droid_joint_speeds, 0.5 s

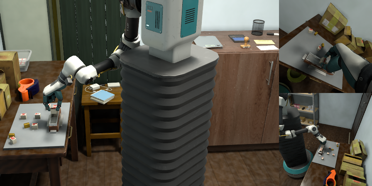R joints -23 20 114 -11 -66 53, 317 -370 849, 0 0 -100, 78 -63 0, 10, tips 16 30 124, 15 65 125, 6 45 63, -10 42 56, -22 42 51. Torso joints 449. Base. Camera 1103 974 1712, -62 -63 -46, -72 70 1

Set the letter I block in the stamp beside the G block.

[0.00, 0.00, -0.01, 0.01, 0.03, -0.05, 1.00, 0.000, 0.000, 0.000, 0.000, 0.000, 0.000, 0.000, 0.000, 0.000, 0.000, 0.000, 0.000, 0.000, 0.000, 0.000, 0.000, 0.000, 0.000, 0.000]
